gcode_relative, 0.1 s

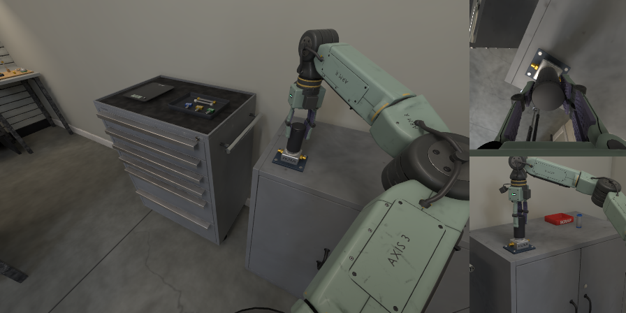R 806 2 122, 0 0 -100, 36 -93 0, 46. Camera 237 27 458, 73 24 -64, 31 -95 0

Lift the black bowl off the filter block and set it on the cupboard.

G91 G1 X0.1 Y-0.2 Z4.9 A0.0 B0.0 C0.0 S38.6
